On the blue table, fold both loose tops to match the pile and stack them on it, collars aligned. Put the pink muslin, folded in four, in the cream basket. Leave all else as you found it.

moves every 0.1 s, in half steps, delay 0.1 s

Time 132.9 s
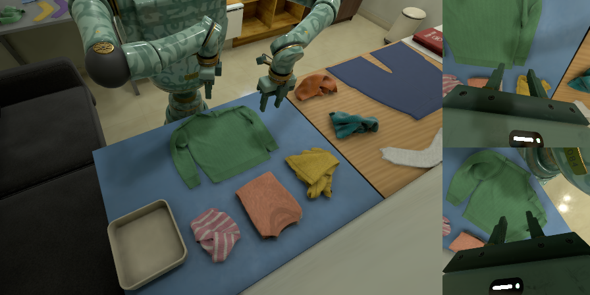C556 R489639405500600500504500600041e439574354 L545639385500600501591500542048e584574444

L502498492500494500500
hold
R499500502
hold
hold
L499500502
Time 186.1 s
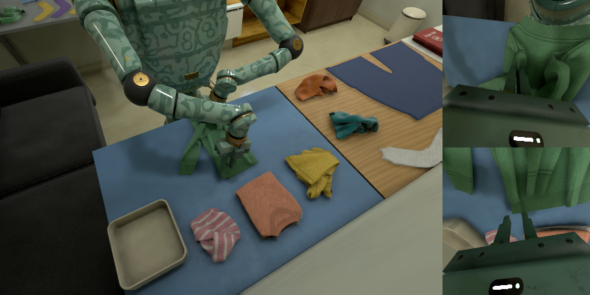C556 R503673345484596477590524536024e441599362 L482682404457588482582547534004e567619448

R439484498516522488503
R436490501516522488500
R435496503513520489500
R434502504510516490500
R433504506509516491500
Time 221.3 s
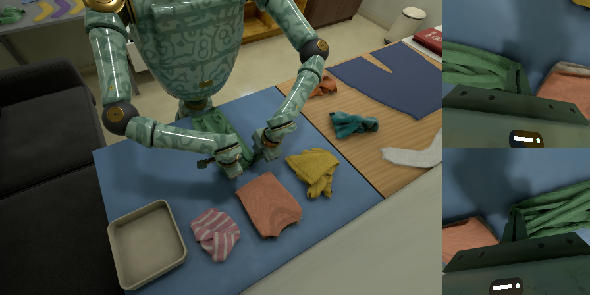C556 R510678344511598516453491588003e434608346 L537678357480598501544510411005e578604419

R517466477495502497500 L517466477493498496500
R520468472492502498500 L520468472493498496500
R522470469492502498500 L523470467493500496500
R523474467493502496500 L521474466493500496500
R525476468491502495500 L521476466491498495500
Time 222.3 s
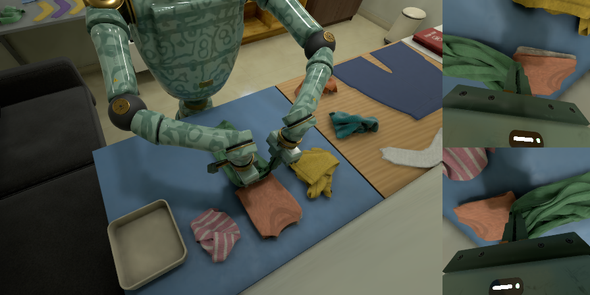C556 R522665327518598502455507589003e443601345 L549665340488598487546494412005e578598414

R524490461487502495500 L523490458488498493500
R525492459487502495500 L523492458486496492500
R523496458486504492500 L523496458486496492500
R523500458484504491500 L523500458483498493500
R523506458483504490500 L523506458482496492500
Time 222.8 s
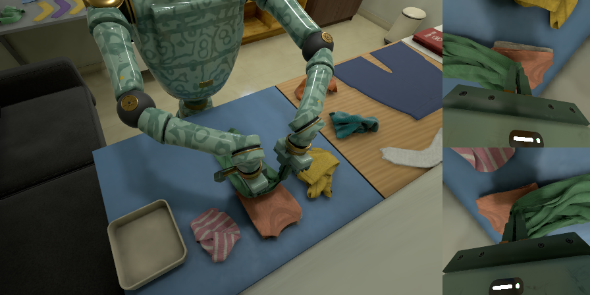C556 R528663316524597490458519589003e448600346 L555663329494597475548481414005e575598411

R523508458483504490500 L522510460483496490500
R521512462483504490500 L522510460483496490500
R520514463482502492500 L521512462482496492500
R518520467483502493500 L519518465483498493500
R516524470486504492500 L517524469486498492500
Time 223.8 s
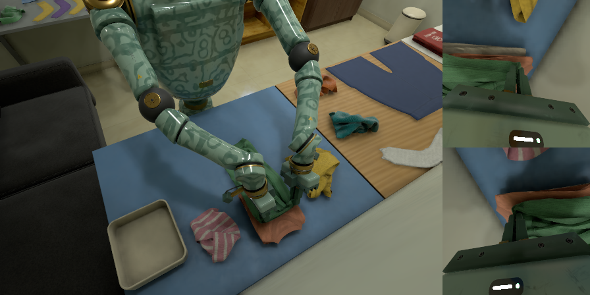C556 R537673300534588467466544583003e459604353 L564673313507588453548456424005e565603407

R500502500
hold
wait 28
R500500500 L500502500
R500502500 L500504500
R500504500 L499504502
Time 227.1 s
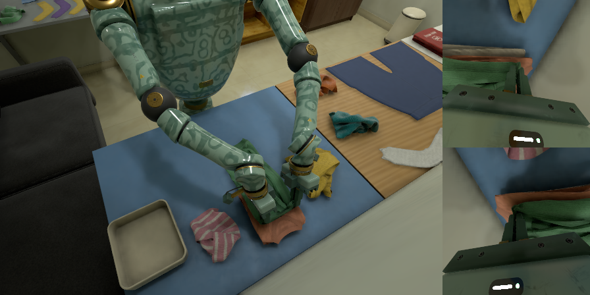C556 R537674300534588466466545583003e459604354 L564674313507588453547455424005e564603407

R501504503 L499504502
R499498502 L500498500
R500496500
hold
hold
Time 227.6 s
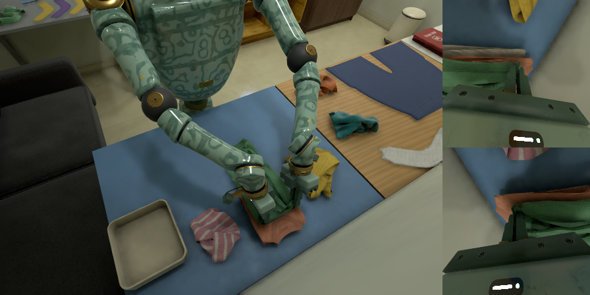C556 R537674300534588466466545583003e459604354 L564674313507588453547455424005e564604407

hold
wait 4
R500498504 L500500504
R501498507 L500500509
R501500507 L501500510
R501500507 L500500509
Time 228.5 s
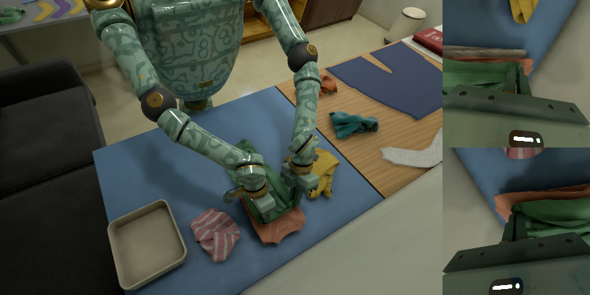C556 R538674301534588466466545583003e459604354 L564674314507588452547455424005e566604408

R501500507 L500500509
R501498507 L500498509
R501498507 L500498509
R501498507 L500500509
hold
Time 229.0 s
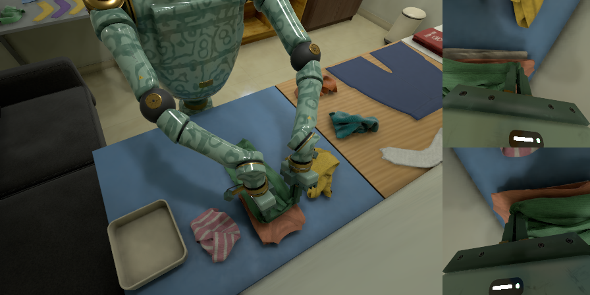C556 R538674302534588466466545583003e458605353 L564674316507588452547455424005e569604410

hold
L499498502
hold
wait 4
R500500500
L500500500
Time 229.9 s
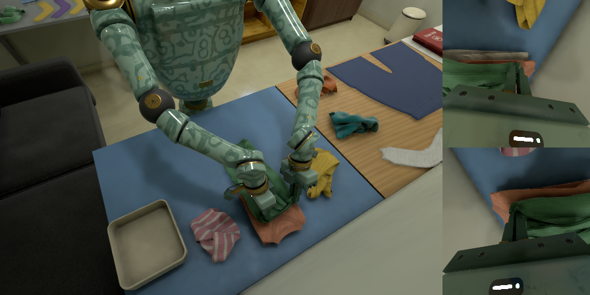C556 R538674303534588466466545583003e458605353 L564674316507588452547455424005e569604411

hold
R500500500
L500500500
hold
R500500500
L500500500
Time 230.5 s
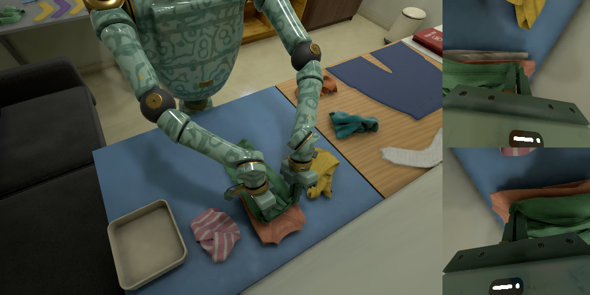C556 R538674303534588466466545583003e458605354 L564674316507588452547455424005e568604410

L500502500
hold
R501500503 L500500504
R501500507 L500500509
R502500508 L501502510
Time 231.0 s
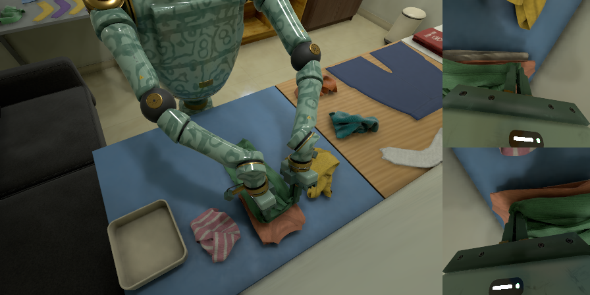C556 R538674303534588466466545583003e458605354 L564674316507588452547455424005e569605411

R501500507 L500502509
R502500508 L500502509502500501500
R502502508 L501504510
R502500508 L500504512
R501500510 L500504512
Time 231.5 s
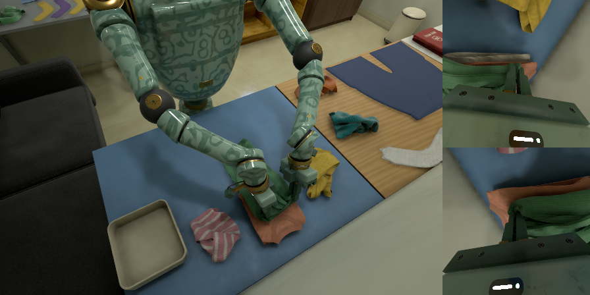C556 R539675305534588466466545583003e458605354 L565675318507588452548455424005e571605413

R501502507 L500504512
R502502508 L501504510
L502504508
hold
hold
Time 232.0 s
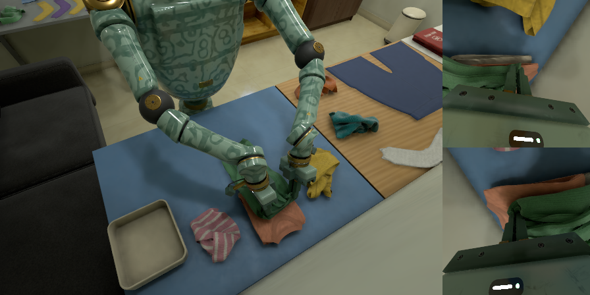C556 R539675306534588466466545583003e457606354 L565675320506588452548455424005e573605414

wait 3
R499498502 L500502500
R497496501 L498498499
R494490499 L497492498
R489484499 L494484494
R486478497 L490478492
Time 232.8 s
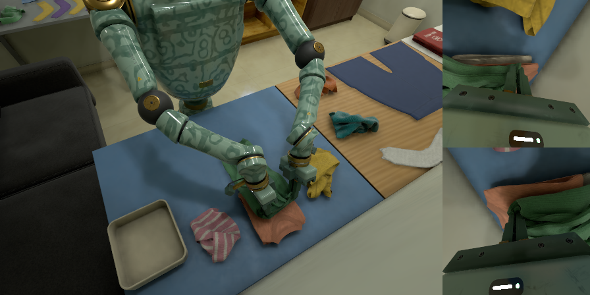C556 R538673306534588466466545583003e455606352 L564674320507588453548456424005e572605414

R487476495501500498500 L490476490
R488476489 L491476488
R491476488 L491476488
R493476484 L492474486
R494478483 L492476482
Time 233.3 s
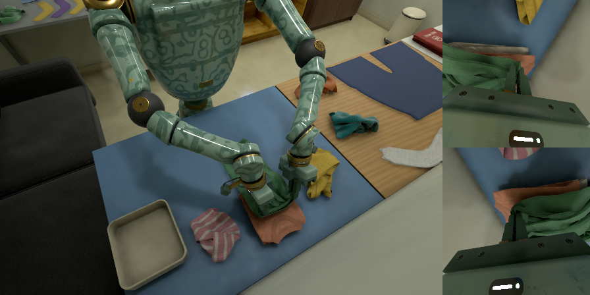C556 R535667304535588467466545583003e451603349 L562668317507588453548456424005e571602411

R495486481 L495486481498498499500
R496494482 L498494483
R501506482498500499500 L502504480497500498500
R503516481 L503514481
R504522484497500498500 L503522483497500498500
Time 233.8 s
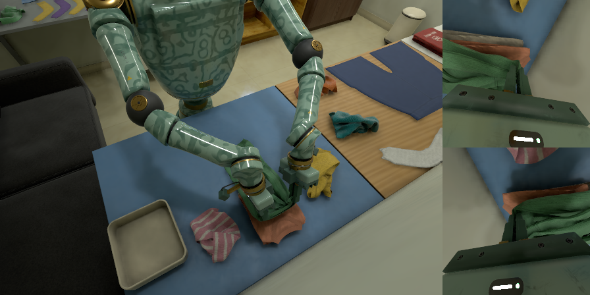C556 R535666299535588467466545583003e453602350 L561667312507587452548455425005e566601407

R504522489 L504522489
R504520493496500500500 L504520493497498498500
R502516497 L503518495
R501514498498502499500 L502514497
R499510497 L499508497498500499500
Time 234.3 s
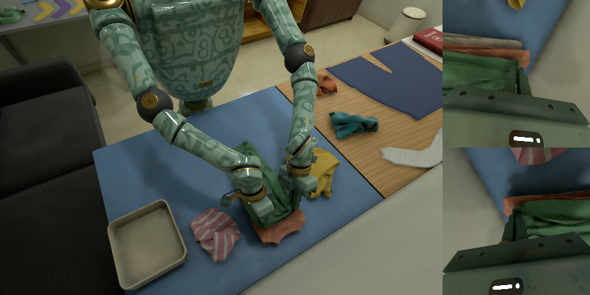C556 R536672296535587465467547582003e457604353 L562672309509586451548453426005e560603405

hold
hold
hold
hold
R501498498500500500510 L501498498500500500510
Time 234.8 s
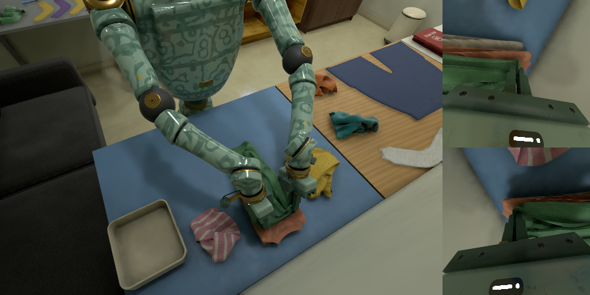C556 R536673296536586464468547582003e458604353 L562673309509586450547452426005e560603405

R504498497498500499511 L502496497
R505496496 L500494496
R500494496500500500506 L500494496500500500506
R499490497500500500500 L502490497
R499488497498500499500 L502488497498500499500
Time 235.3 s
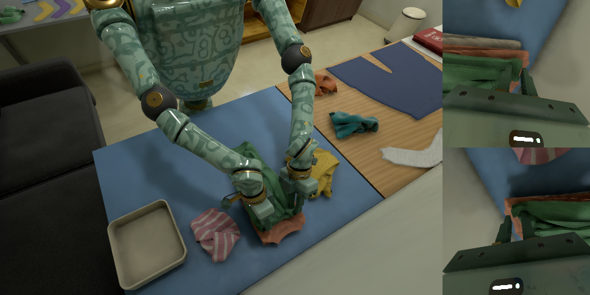C556 R536672295536586464468548582020e459603353 L563672308509586450547452426021e559603404

R497482496495500497500 L504482500495500497500
R496476495493500496500 L505476503493498496500
R493468496493502496500 L509468505493498496500
R491464495493502496500 L509466505493498496500
R493476496 L505478503
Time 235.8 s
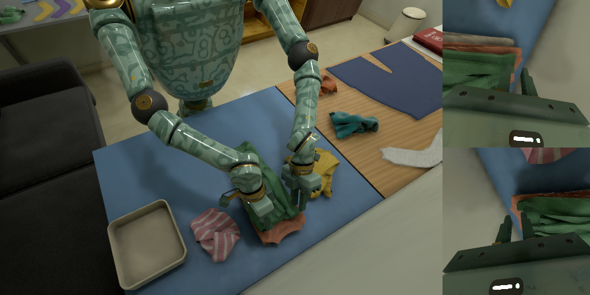C556 R535665294538583459470553579020e452603349 L565665308512583446547447429021e566601407

R497492501498500499500
L500498500
R500500500
R500498500 L499498502
R499498502 L499498502
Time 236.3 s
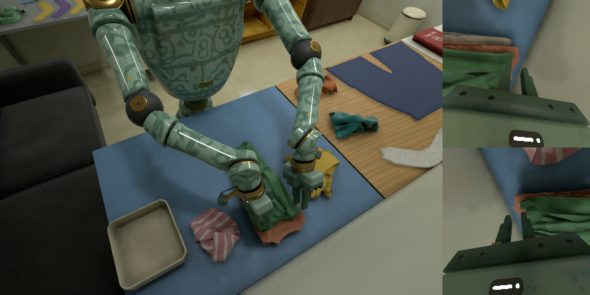C556 R535664293538582458470554579020e451602349 L565664308512583445547446430021e567601407

R495500504501500503500 L499500506502502501500
R487500507504500505496 L500500512506502501496
R478500511509498509500 L503502524512502502500
R469502515513498514495 L502502533519502503490
R462504520517498519500 L504504543523502504500
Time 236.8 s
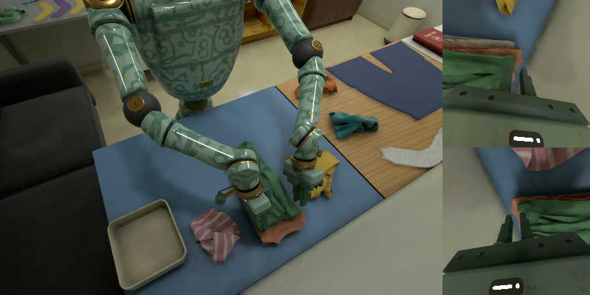C556 R530665295533587463466547581011e449602347 L565665313510587452547453425011e569600408

R455506523521496521496e488486489 L503504548528502504497
R450506525521496521500e488486489 L504506550530502503500e508486498
R451504523521498521495 L502506549529504505495
R458502522519498520500 L503504545526504503500
R462502520515498518500 L505502541523502504500
